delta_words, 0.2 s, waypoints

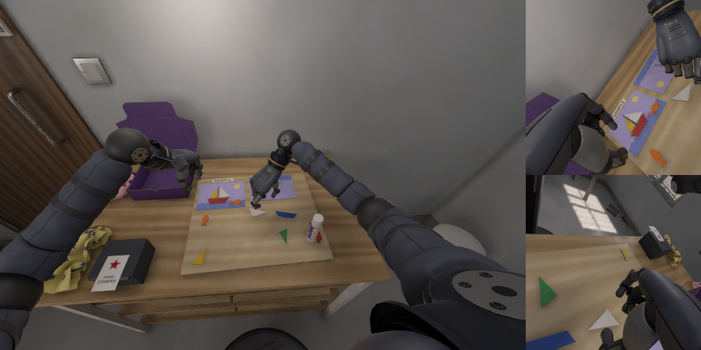R 11 536 405, 0 100 -1, -76 0 -65, 33, tips 15 14 110, 16 79 111, 6 44 74, -10 40 66, -21 39 60. L -208 422 397, 0 100 0, -39 0 -92, 17, tips 15 -24 125, 16 -69 125, 6 -44 74, -10 -40 66, -21 -39 59. Base. Camera 633, 0 71 71, 100 0 0

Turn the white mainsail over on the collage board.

R left 28 down 39 away 7 ccw 20 open 1t500499499i500501499m500500500r500500500l500500500 L left 21 down 6 near 20 cw 13 close 3t500498500i500502500m500500500r500500500l500500501 B500500500
